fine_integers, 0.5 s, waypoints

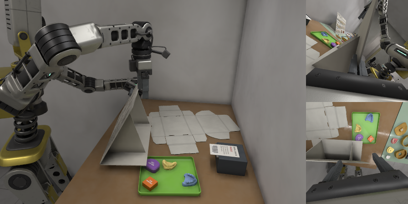R 470 -199 350, 0 0 -100, 0 -100 0, 90. L 472 144 196, -26 -96 2, -84 24 49, 3. Base. Camera 336 -946 641, 21 89 -41, 97 -23 -1
47005,-19935,34984,31385,22,5,9001,47171,14438,19630,12457,-9738,6238,281,0,0,0

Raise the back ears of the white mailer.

47725,-19123,33931,31422,296,214,9001,56106,21497,19954,14254,-7383,9056,37,1,-3,-1
